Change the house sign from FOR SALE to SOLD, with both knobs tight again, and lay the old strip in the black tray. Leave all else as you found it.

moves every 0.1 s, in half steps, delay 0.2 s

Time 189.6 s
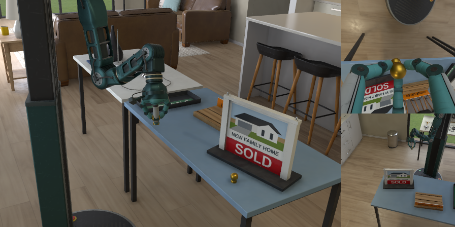C525 R494652571502596528485473595025t500479652i518511652m482511652e442626601

R591470561501462501500i488490493m513491493
R588470564500460500500i488490493m513491493
R585472567501460499500i488490493m513490493
R585472567501460499500i488490493m513490493
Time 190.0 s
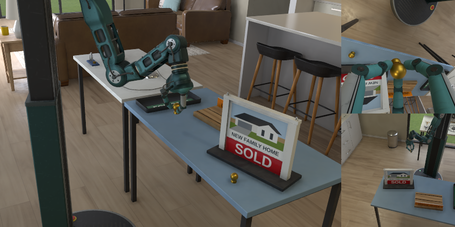C525 R513646583493596528459472587025t500479652i518511652m482511652e457622600

R584472568500462500500i488490493m513490493
R583472570500462500500i488490493m513490493
R581472574500460500500i488490493m513490493
R580474576499458499500i488490493m513490493
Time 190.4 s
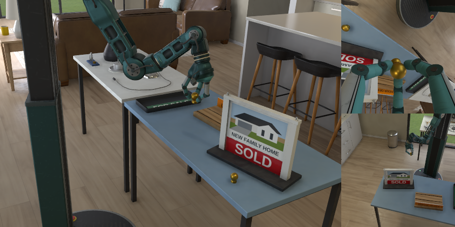C525 R531641598484596525436471571025t500479652i518511652m482511652e473614604

R576476577497458500500i488490494m513490493
R574476579497458500500i488490494m513490493
R574480581499456499500i488490493m513490493
R573484586499454499500i488490493m512490493
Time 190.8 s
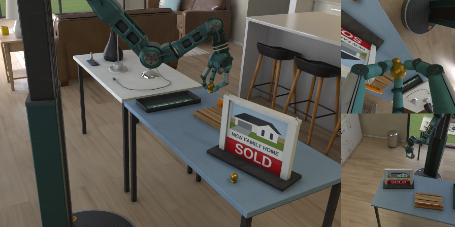C525 R548635614477596517417471548025t500479652i518511652m482511652e487603611

R569494587499450499500i488490493m512491493
R563506587499446499500i488490493m512491493
R549526571497454497500i488490493m512490493
R532542547498466496500i488490493m513490493
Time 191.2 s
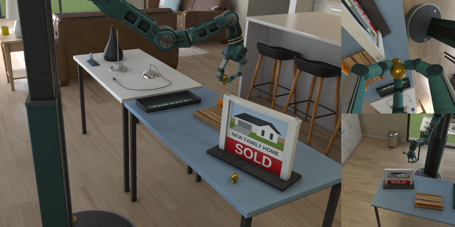C525 R563634632472596505405471515025t500479652i518511652m482511652e498588621

R515540522500480497500i488489493m513490493
R506526505i487489493m513490493
R501514499501498499500i488489493m513490493
R501510499i488489493m513490493
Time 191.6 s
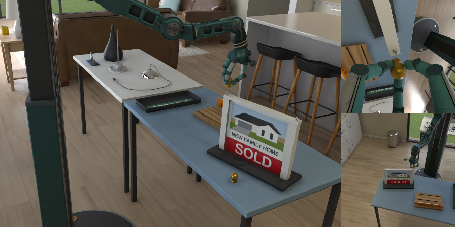C525 R567642639472596500404472499025t500479652i518511652m482511652e501581625

R501508499i488489493m513490493
Ri488489493m513490493
Ri488489493m513490493
Ri488489493m513490493
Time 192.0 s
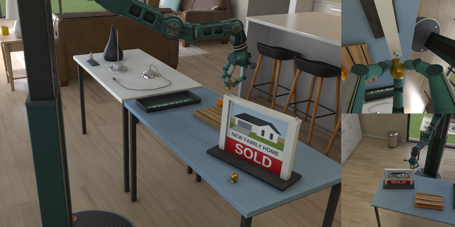C525 R567643638472596500404472498025t500479652i518511652m482511652e501581625

Ri488489493m513490493
Ri488489493m513490493
R499500499i488489493m513490493
R498502490i488489493m513490493
R500506483499502499500i488489493m513490493
R500510483t500511495i488489493m513490493
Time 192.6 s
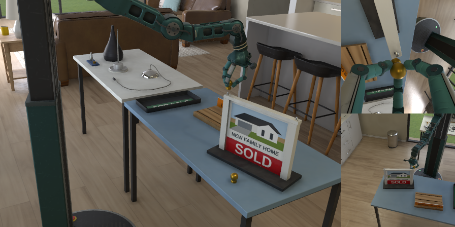C525 R567643638473596500404473498025t500479652i518511652m482511652e501582625

R500512489499502501500i488489493m513490493
R500512494i488489493m513490493
R501510499500500500500i488489493m513490493
R500514500i487488492m513489492
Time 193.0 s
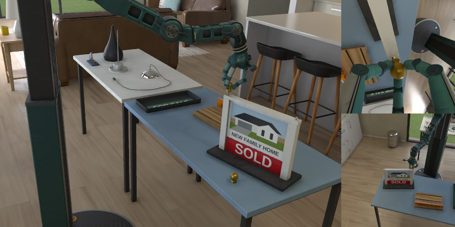C525 R567645635472596499404472500025t500479652i518511652m482511652e501582624

R499514501i487488492m514489492
R500508500i487488492m514489492
Ri487488492m514489492
Ri487488492m514489492
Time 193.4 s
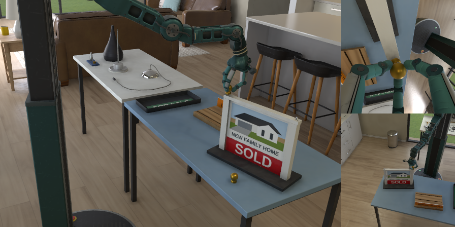C525 R567648635472596499404472500025t500479652i518511652m482510652e501582623

Ri487488492m514489492
R500500500500502500500i487488492m514489492
R500500500500506500500t500512495i487488492m514489492
R501500499500514500500i487488492m514489492
R501500499500532500500i487488492m514489492
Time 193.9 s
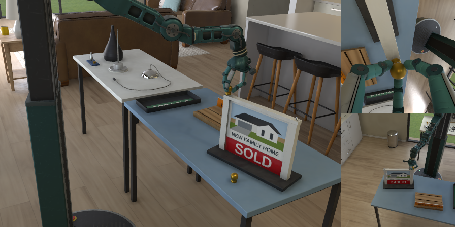C525 R567648635472596500404472501025t500479652i518510652m482510652e501582624

R500500497500554500500i487488492m514489492
R500500497500582500500t500511495i487488492m514489492
R498500496500604500500i487488492m513489492
R497500497500614500500i488488493m513489493
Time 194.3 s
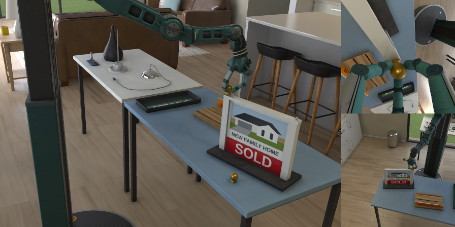C525 R567648635474596511411472537025t500480652i518510652m482511652e502582624

R497500497499618499500i488488493m513489492
R496500499499616499500i487488492m514489492
R497500500500616500500i487488492m514489492
R497500500501616501500i487488492m514489492
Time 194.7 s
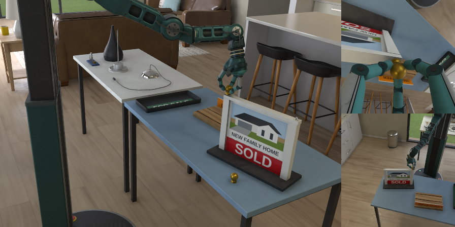C525 R567648635492596526468473591025t500479652i518510652m482511651e501582624

R497500500500616500500t500512495i487488493m514489492
R497500503500616500500i487488493m514489492
R497500503500616500500i487488492m514489492
R500500503501616501500i487488493m513489493
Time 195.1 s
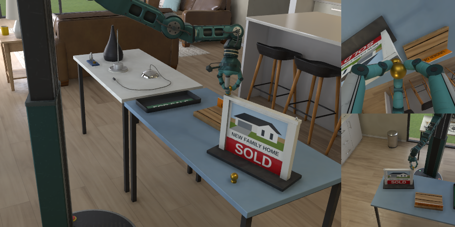C525 R567648635515596524548472583025t500479652i518510652m482510651e502580624

R500500503501616501500i488488493m513489493
R500500503500616500500i488488493m513489493
R502500504501616499500i488488493m513489493
R502500504501616499500t500511495i488488493m512490493
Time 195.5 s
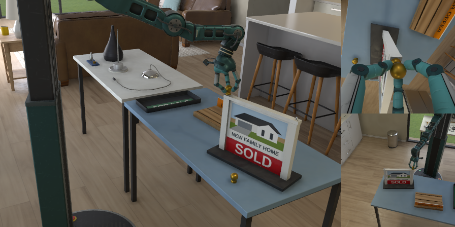C525 R567648635527596505594472520025t500479652i518511652m482510652e503578624

R503500503503616500500i488489493m512490493
R504500501503616500500i489489493m512490493
R504500501501618499500i489489493m512490493
R504500501501616499500i488488493m513489493
